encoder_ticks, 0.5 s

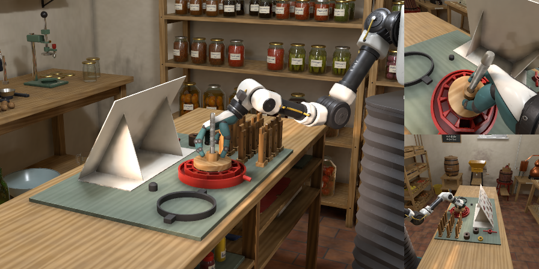R joints 30 5 80 -8 -70 52, 629 -292 91, 27 27 -92, 70 -71 0, 48, tips 15 16 124, 24 78 126, 6 80 125, -10 41 64, -22 40 58. Torso joints 415. Base. Camera 1571 1017 639, -54 -79 -29, -82 57 0
2394,2104,2963,1953,1253,2642,48,15,16,124,24,78,126,6,80,125,-10,41,64,-22,40,58,415,0,0,2048

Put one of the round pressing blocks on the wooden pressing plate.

2404,2199,3110,2089,1101,2585,68,15,6,124,24,89,126,6,89,125,-10,40,65,-21,39,59,415,0,0,2048
